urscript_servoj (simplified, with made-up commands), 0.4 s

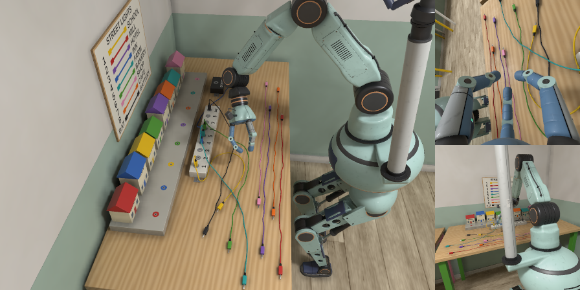R joints 3 26 112 49 64 12, 369 150 888, -24 68 -69, 54 -49 -68, 29, tips 0 -22 147, 20 11 147, -19 11 146. Torso joints 211. Base. Camera 329 1078 1790, 11 -71 -69, -99 -13 -2
servoj([0.0466, 0.4513, 1.9561, 0.8532, 1.1178, 0.2171])
rq_move(203)
set_thumb([0.000, -0.022, 0.147])
set_index([0.020, 0.011, 0.147])
set_middle([-0.019, 0.011, 0.146])
set_torso([0.211])
set_base([0.000, 0.000, 0.0000])

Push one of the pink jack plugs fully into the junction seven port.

servoj([0.0418, 0.4171, 2.2175, 1.1964, 1.0101, 0.2419])
set_thumb([0.000, -0.023, 0.147])
set_index([0.020, 0.012, 0.146])
set_middle([-0.020, 0.011, 0.146])
